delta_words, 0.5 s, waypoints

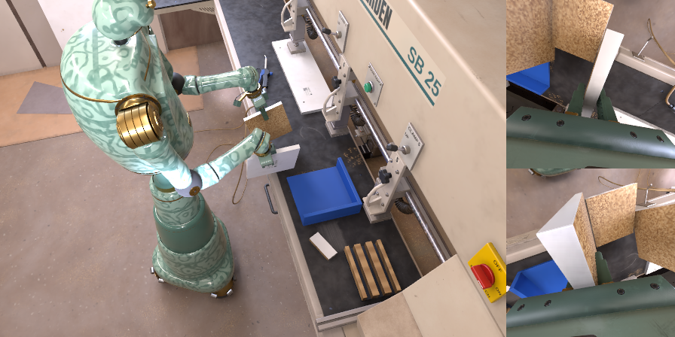R 8 1307 962, 16 94 29, -24 -25 94, 18. L -1 1287 1181, 32 94 -13, -31 23 92, 22. Base. Camera 2379, -3 82 58, 100 4 0

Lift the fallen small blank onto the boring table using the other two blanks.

R right 39 down 4 away 52 tipaway 4 tipleft 1 close 18 L right 46 down 4 away 36 tipnear 4 ccw 1 tipright 1 close 22 B500500500
